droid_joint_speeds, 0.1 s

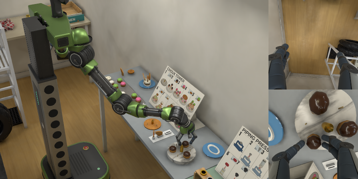R joints 54 38 64 23 -69 143, 502 -732 54, 0 0 -100, -95 33 0, 45, tips 0 -32 145, 12 31 147, -12 31 147. L joints 72 31 76 -42 -114 -88, 181 759 57, 0 0 -100, -100 0 0, 126, tips 0 75 145, 12 -74 147, -12 -74 147. Torso joints 575. Base. Camera -483 -1918 1444, 39 73 -55, 88 -48 -1

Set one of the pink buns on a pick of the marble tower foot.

[-0.06, -0.15, 0.52, -0.01, -0.37, 0.09, 0.64, 0.000, 0.000, 0.000, 0.000, 0.000, 0.000, 0.000, 0.000, 0.000, 0.00, 0.00, 0.00, 0.00, 0.00, 0.00, 0.00, 0.000, 0.000, 0.000, 0.000, 0.000, 0.000, 0.000, 0.000, 0.000, -0.001, 0.000, 0.000, 0.00]
